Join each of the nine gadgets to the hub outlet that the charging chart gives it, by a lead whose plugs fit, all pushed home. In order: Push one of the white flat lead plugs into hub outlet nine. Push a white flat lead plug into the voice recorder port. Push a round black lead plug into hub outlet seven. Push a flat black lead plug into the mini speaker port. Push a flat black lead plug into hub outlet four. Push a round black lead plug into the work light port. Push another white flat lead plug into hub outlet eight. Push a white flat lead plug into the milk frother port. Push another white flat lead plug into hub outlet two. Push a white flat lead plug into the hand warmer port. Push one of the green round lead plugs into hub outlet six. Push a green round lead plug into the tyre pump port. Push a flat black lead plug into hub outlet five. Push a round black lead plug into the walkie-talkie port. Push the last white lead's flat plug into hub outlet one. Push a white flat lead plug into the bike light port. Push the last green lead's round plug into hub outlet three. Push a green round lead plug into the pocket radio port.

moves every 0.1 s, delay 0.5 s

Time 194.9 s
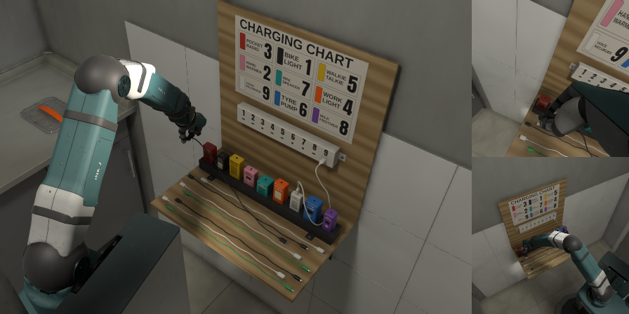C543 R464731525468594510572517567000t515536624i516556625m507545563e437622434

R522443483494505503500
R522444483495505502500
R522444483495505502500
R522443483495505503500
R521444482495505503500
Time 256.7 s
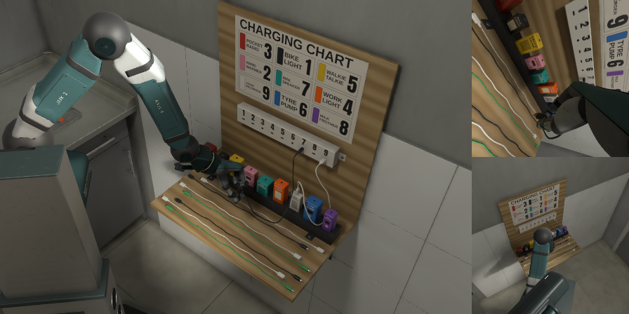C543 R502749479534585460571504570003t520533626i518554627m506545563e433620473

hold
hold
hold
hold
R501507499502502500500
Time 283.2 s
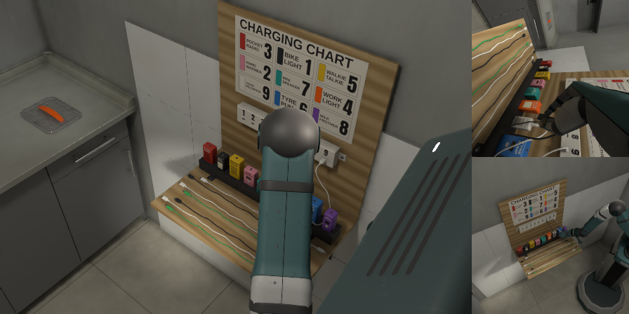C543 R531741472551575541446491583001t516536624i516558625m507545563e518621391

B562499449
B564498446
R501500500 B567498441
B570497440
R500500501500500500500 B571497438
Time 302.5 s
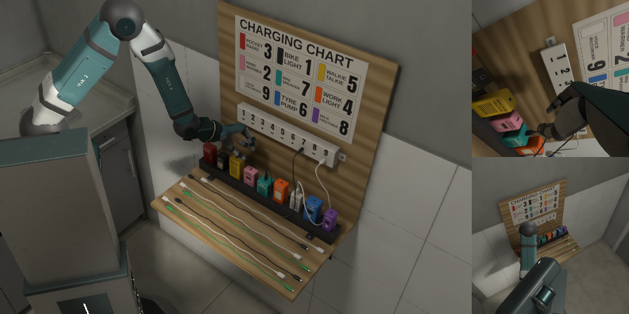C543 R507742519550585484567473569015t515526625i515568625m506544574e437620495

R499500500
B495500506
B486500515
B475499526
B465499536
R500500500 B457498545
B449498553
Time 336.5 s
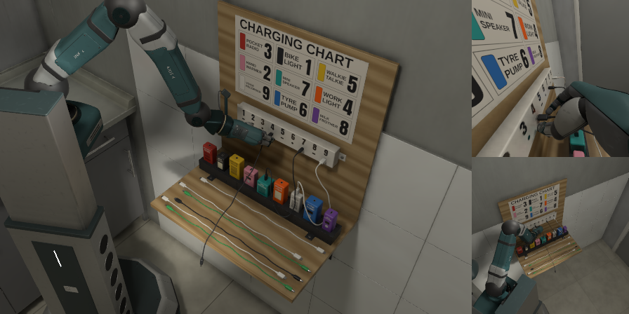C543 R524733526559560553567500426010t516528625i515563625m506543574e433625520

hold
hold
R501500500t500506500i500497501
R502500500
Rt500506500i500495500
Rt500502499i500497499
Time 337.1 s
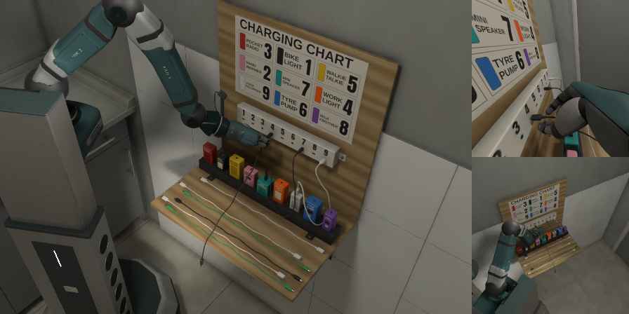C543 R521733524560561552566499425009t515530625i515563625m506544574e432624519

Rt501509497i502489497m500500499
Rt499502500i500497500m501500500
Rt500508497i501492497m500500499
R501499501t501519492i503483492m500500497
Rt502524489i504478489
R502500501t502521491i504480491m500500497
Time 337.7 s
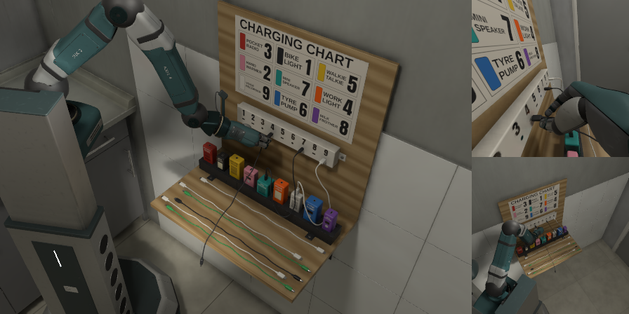C543 R522733524560561552566499425000t516536624i516559625m506544574e432624519

Rm500500497
Rt502516493i502486493m500500497
Rt502515494i502488494m500500497
R500500501t502513495i502489495m500500497
Rt503512496i502490496m500500497
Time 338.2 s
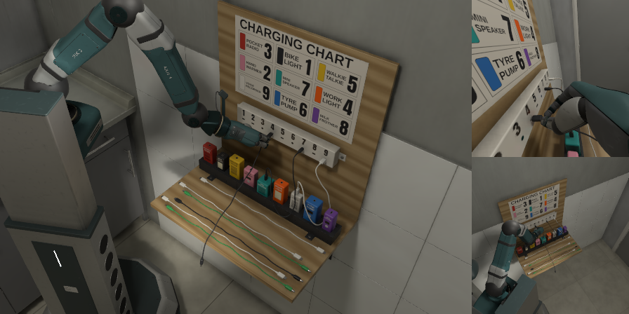C543 R522733524560561552566500425000t516540623i516554624m506544572e432624519

Rt503511496i502491497m500500497
R501500501m500500497
Rt502509497i501493497m500501498
R501500502t502507498i500494498m500501498
Rt502505499i500496499
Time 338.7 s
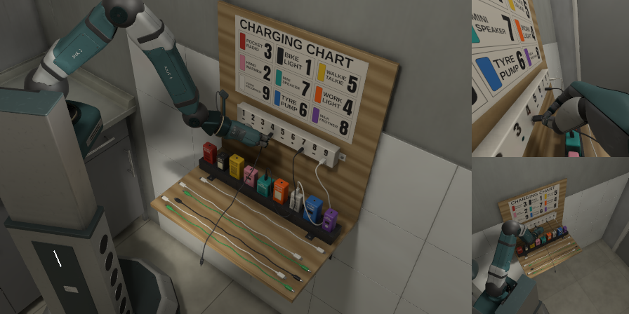C543 R522733525560561552566500425000t514542623i517551623m506544567e432624519

Rt502504499i500498499
Rt501498501i500502501m500500501
Rm500499504
R501500501500500500500t501503499i500497499m500499506
R501500502t502509497i501491497m500499504
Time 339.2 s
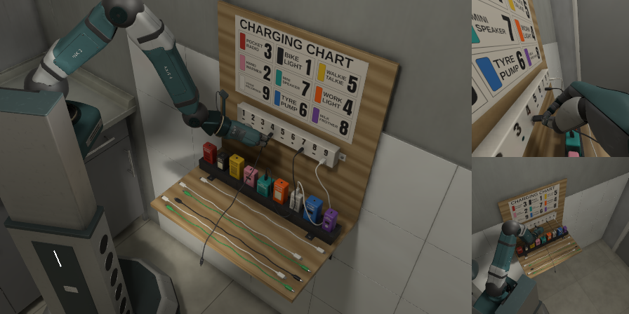C543 R522733525560561552566500425000t514542623i517551624m506545563e432624519

R501500503t503515494i503485494m500500501
R502499504m500500497
R503499504500499500500
Ri500485493m500500497
Rm500501498
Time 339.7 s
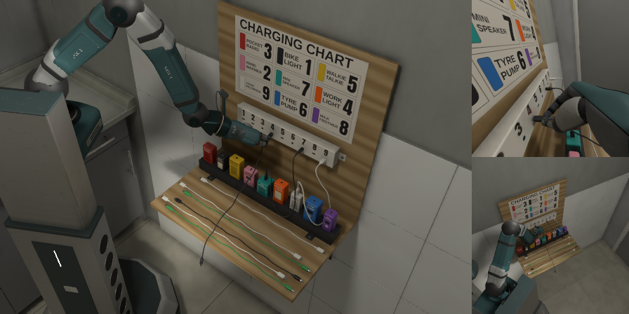C543 R522733525560561553566500425000t514541624i517554625m506544566e432624519

Rm500501498
hold
hold
hold
hold
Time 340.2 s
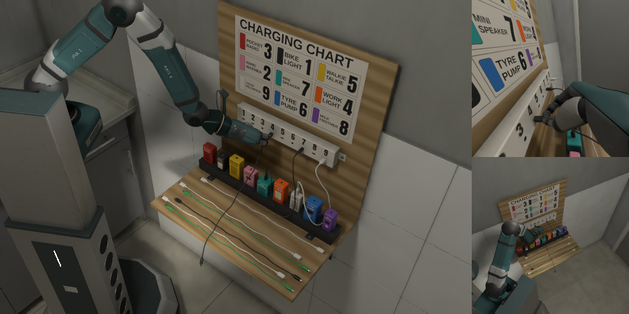C543 R523732525559561553567500425000t513544623i518553625m506544565e432624519

hold
R503500503
R504500504
hold
hold
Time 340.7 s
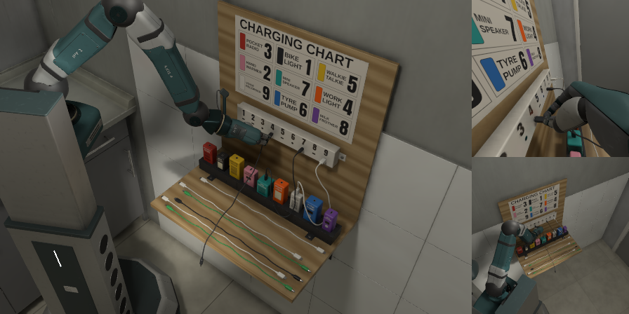C543 R523733526559561553567500426000t512544623i516553625m506545563e432624519

R503500504
hold
hold
hold
R504501504
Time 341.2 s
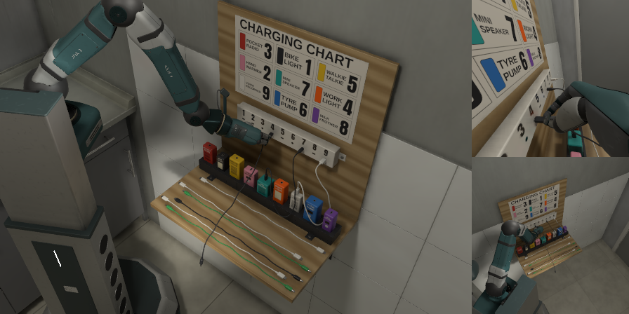C543 R523732526559561553567500426000t511544623i516553625m506545563e432624519

R505501504
hold
R505501505
hold
hold
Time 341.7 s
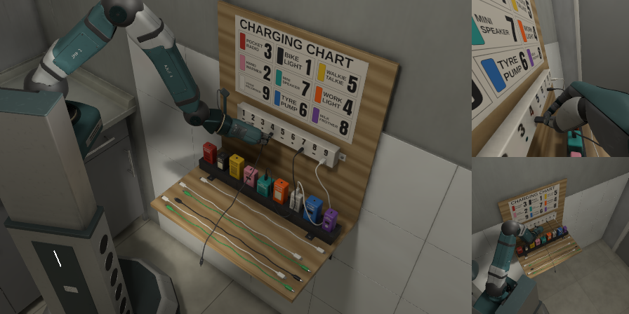C543 R523732526559561553567500426000t511544623i516553625m506545563e432624519

hold
R503504503
R501506502
hold
R501503501
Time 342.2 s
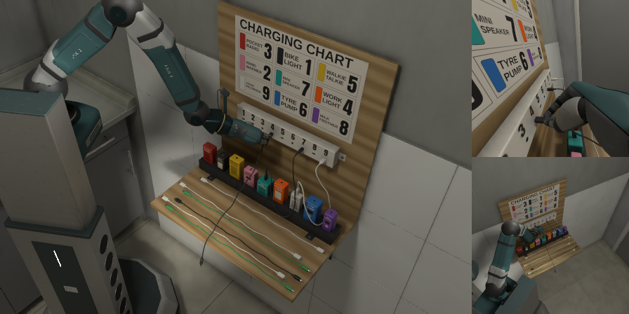C543 R523732526559561553567500426000t511544622i516553625m506545563e432624519

R502502502
R503502503
hold
hold
hold
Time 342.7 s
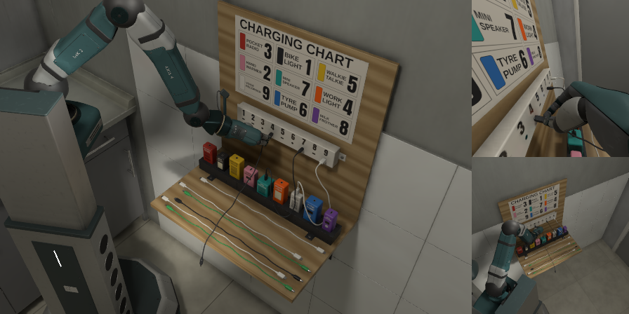C543 R523733526559561553567500426000t511544623i517553625m506545563e433625519

R503501503
R504500504
R505500505
hold
hold
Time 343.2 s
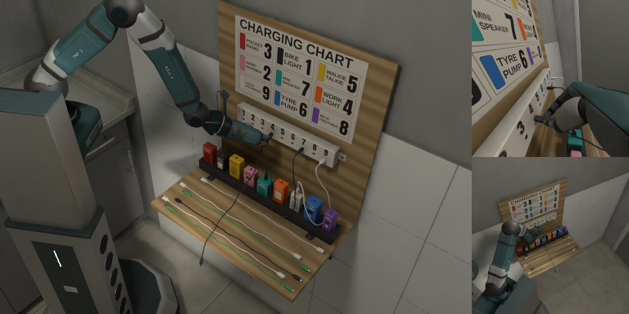C543 R523733526559561553567500426000t512544623i517553625m506545563e433625519

hold
hold
R505500503
R504500502
R503501501
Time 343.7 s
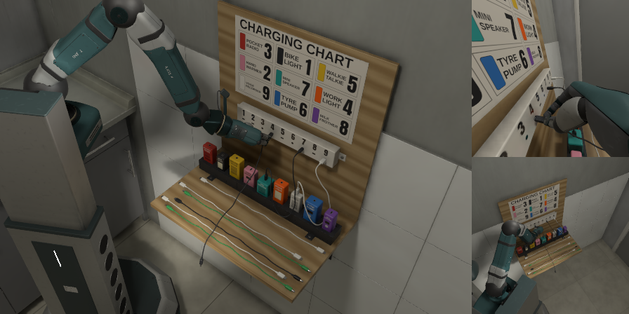C543 R523733526559561553567500426000t511544623i517553625m506545563e433625519

R502503500
R502503500
R502502500500500500500
hold
hold
Rt505511496i502488495m500500501
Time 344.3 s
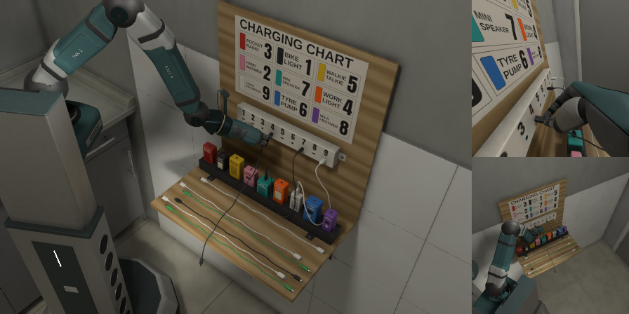C543 R523733526559561553567500426000t511544623i517553625m506545563e433625519

Rt505502499i501497498m500499505
Rt504491501i499507500m500497506
Rt504488502i499511501m500499505
Rt504486502
Rt504486502m500500502
Rt505486502m500500502
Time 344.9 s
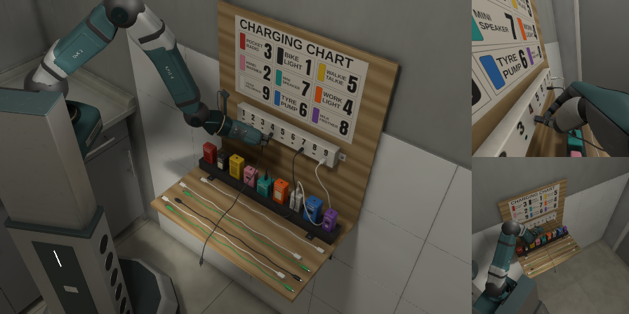C543 R523733526559561553567500426000t511543623i517552625m507545564e433625519

Rt505487502m500500502
Rt502495501m500500502
Rt499503500m500500502
R499499499t498506500m500500502
R497499499
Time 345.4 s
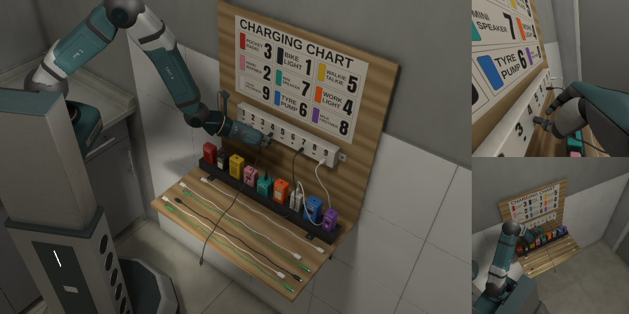C543 R523733525559561553567500425005t514533623i516563625m507543570e433625519

R496499498500501500500
R495499497
R496499497
hold
hold
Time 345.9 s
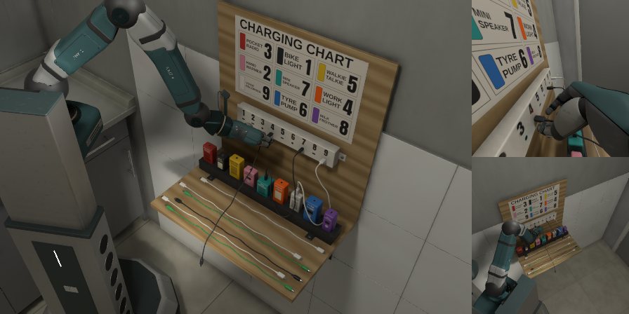C543 R523734526559561553567500426010t516529625i516563625m507543573e433625519

hold
hold
hold
R499502501t500505500i500495500
R499504502
Rt500505500i500495500
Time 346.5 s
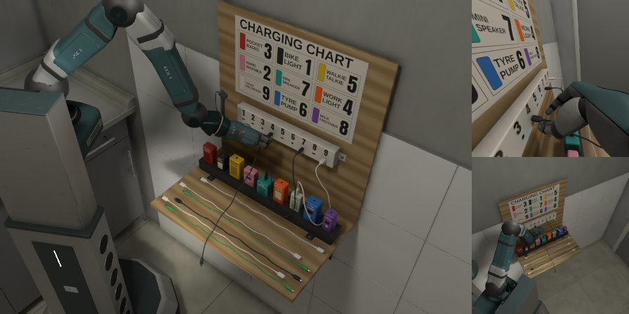C543 R522733525560561552566500425008t515530624i516563625m507543574e432624519

Rt500501500i500498500
Rt501510497i502490497m500500499
Rt499503500i500498500m500500501
R500500500500500500500t500508497i501492497m500500499
R501500501t501516494i503485494m500500497
Rt501518493i503482493
R502500502t501516494i502484494m500500497
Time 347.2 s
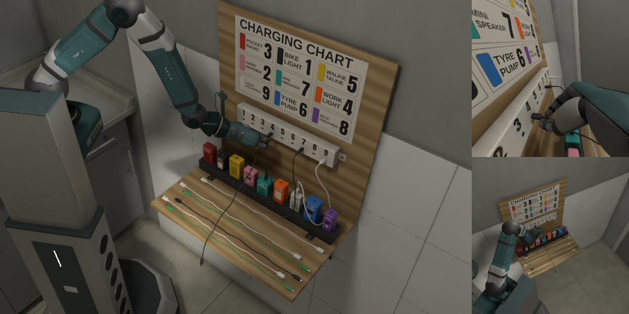C543 R522734525560561553566500425000t516535625i516558626m507543574e433625519

Rt501515494i502486494m500500497
Rt501513496i502489496m500500497
Rt500509497i501492497m500500497
Rt500507498i501493498m500500497
Rt500506498i501495498m500500497
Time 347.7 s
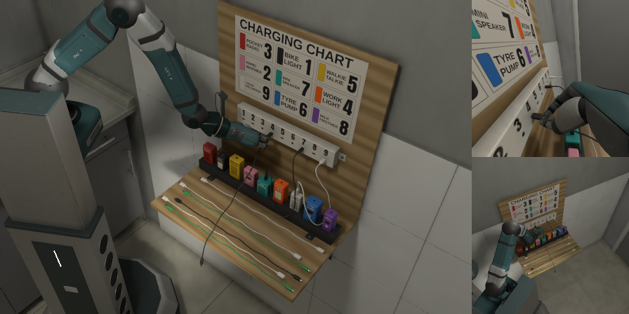C543 R522734525559561553566500425000t517539624i517554625m507543571e433625519

Rm500501498
R502498502t501511496i502490496
R503497502t501516494i503485494
R504497503i503484494m500501499
R504499504500499500500
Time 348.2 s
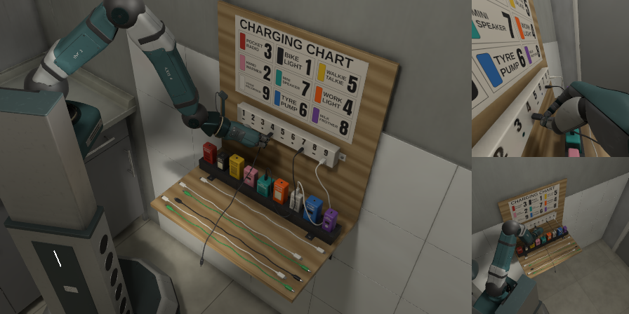C543 R522734525559561553566500425000t516539624i516554625m507543567e433625519

R504500504m500500498
Rm500500499
hold
hold
hold
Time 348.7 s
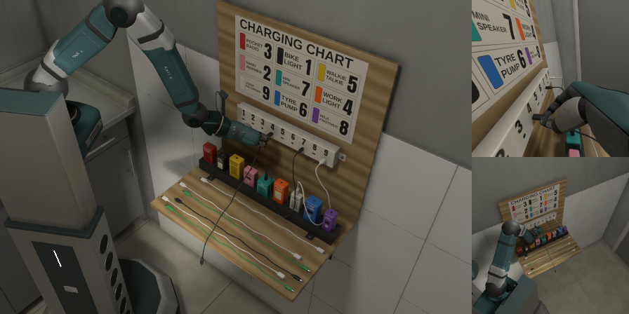C543 R522733525559561553566500425000t517539624i518554625m507545564e433625519

hold
R505500504
R506501504
R506501505
hold
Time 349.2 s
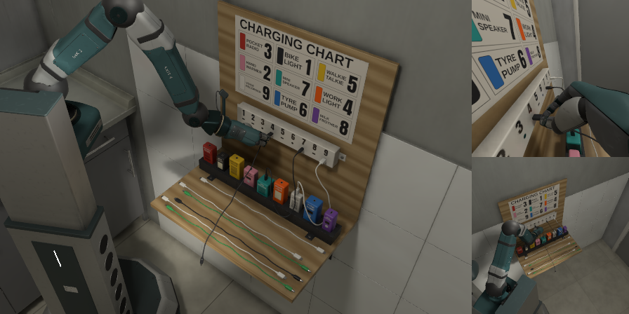C543 R522733525559561553567500425000t517539624i518553625m507545563e433625519

hold
hold
hold
hold
hold
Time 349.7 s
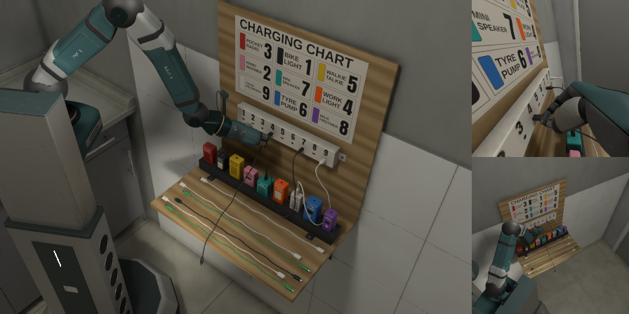C543 R523733525559561553567500425000t516542623i519552625m507545563e433625519

R505501506
hold
R506501507
hold
hold
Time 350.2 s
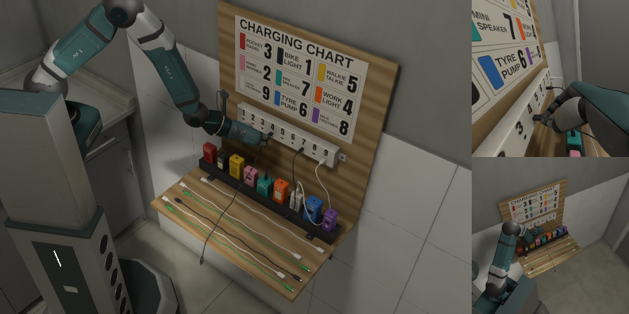C543 R523733525559561553567500425000t516542623i519552625m507545563e433625519

hold
hold
Rt501511496i501488495
R505501506t500500499i499498498m500499505
R503502504500500499500t499488501i498510500m500498508
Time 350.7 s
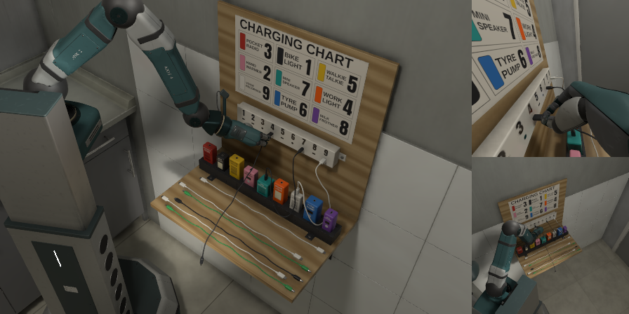C543 R523733526559561553567501426000t516542623i518552625m507545563e433625519

R502502502t500484502i498514501m500500506
R500501499t501483502i498514501m499501504
R498500496m499501503
R496498495500501500500t500497500i499502500
R496497495t500501500m500500502
R495495495499501500500
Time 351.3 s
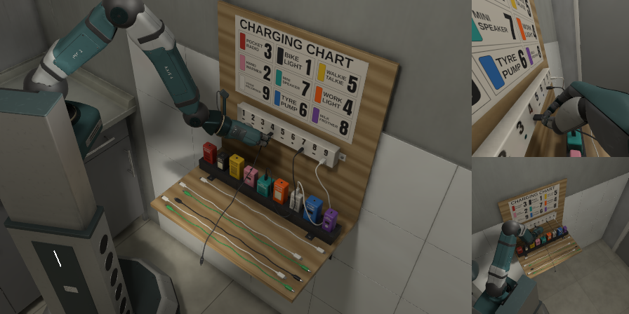C543 R523733526559560553567500426000t514541623i517556624m507544568e433625519

R491492493i500499500
R486490489497500501500m500499501
R482490485493499502500
R475497478485496505500
R469505473479493508500
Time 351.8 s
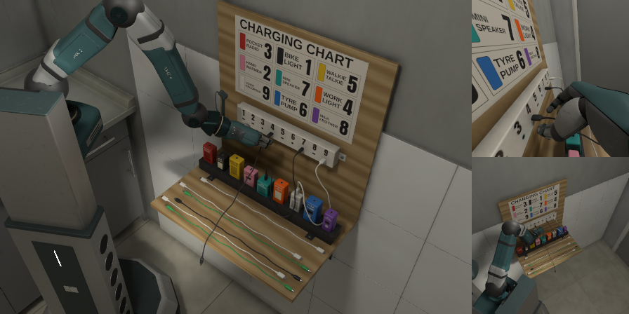C543 R522733525560560552566500425017t515525624i515568626m506544573e432624519

R472509475479492509500
R479509481484493507500
R489506490491496504500
hold
R499500499
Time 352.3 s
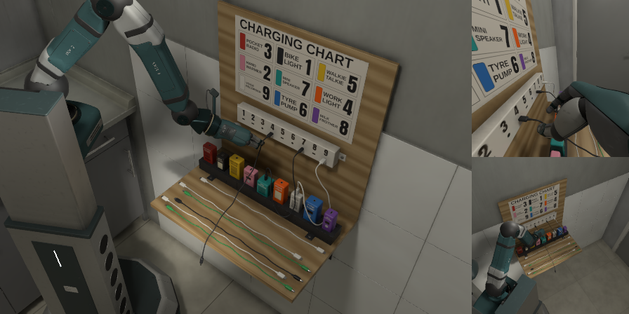C543 R513730517557569545567493426015t515526625i515568626m506543574e426618516

hold
hold
B498500502
B494500506
B489500512
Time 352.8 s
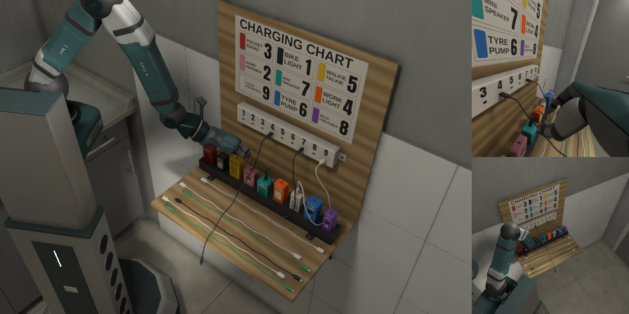C543 R504734508546583532575483436015t515526625i515568626m506543574e422616513

R500500499 B485500516
B481500521
B477499525
R500500500 B472499530
B468499533
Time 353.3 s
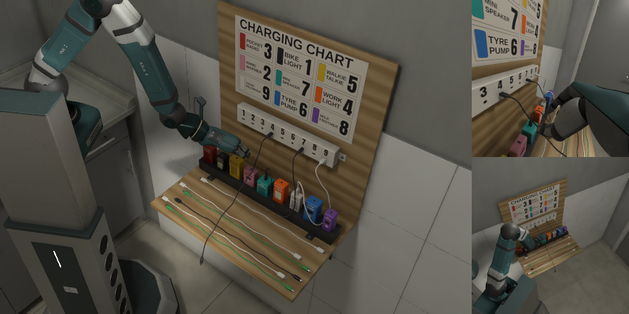C543 R503734508545583532575483436015t515526625i515568626m506543574e422615512

R500500500 B464499537
B460499542
B456498546
B453498550
B450498553
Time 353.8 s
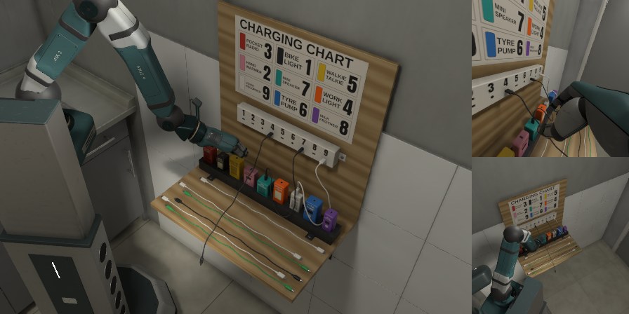C543 R501734509543583536580483443015t515526625i515568626m506543574e420616506

R500500500 B446497556
B442497561
B440497562
R500500500 B438496565
B435496569
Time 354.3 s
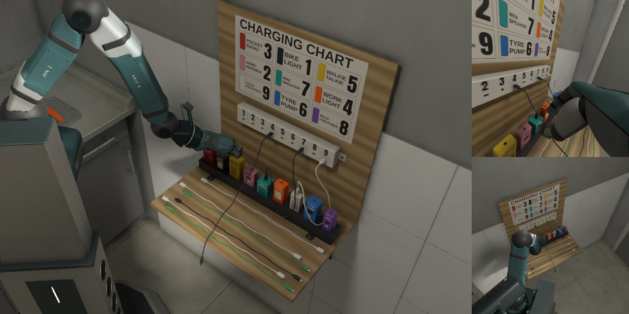C543 R497734508536583542589483457015t515526625i515568626m506543574e417616492

B433495570
B430495572
B429495574
B427495574
B426494577
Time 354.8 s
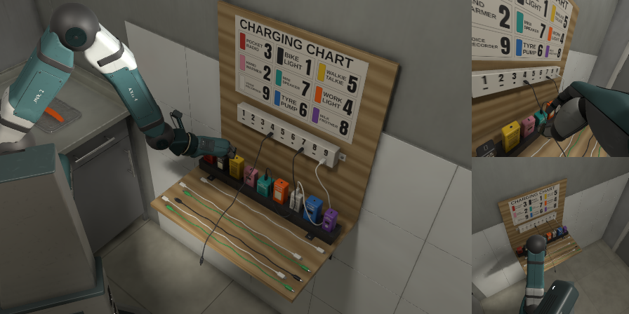C543 R491734507526583550596483478015t515526625i515568626m506543574e417616473

B425494578
B425494578
B424494578
B423494579
R500500501 B423494579
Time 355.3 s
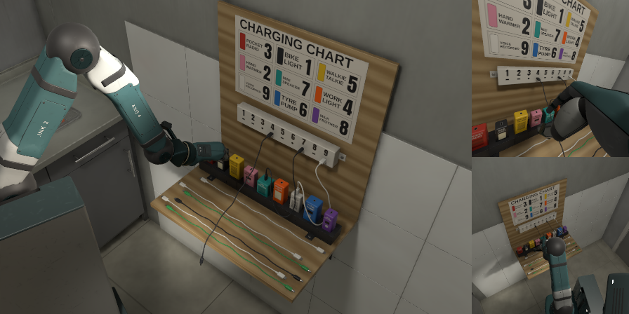C543 R485734503511583555599483505015t515526625i515568626m506543574e422616450

B423494580
B424494580
B425494578
B426494577
B427494575
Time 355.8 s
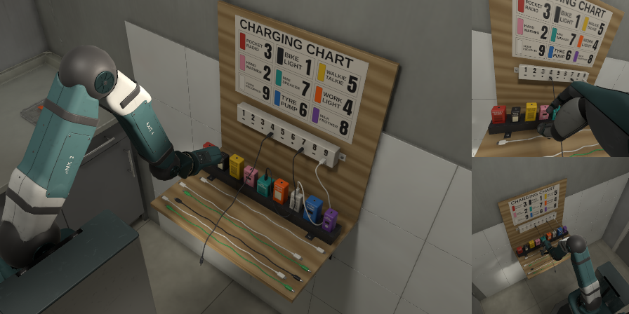C543 R479734497495583556593483534015t515526625i515568626m506543574e435616428

B428494573
B430494571
B432495570
B435495566
B436495564
